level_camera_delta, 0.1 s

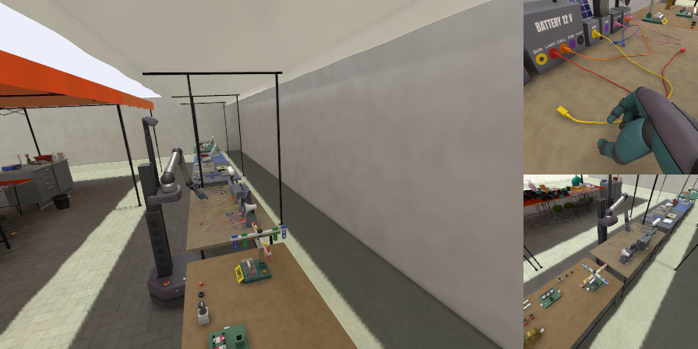R -634 828 2164, 48 83 29, 51 0 -86, 15, tips 15 26 124, 15 68 125, 6 44 74, -10 40 66, -21 39 60. Base. Camera 882, -1 27 96, 100 5 0

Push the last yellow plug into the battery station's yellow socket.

R501507501500500500501t500499500i500500500m500500499r500500500l500500500 B500500500
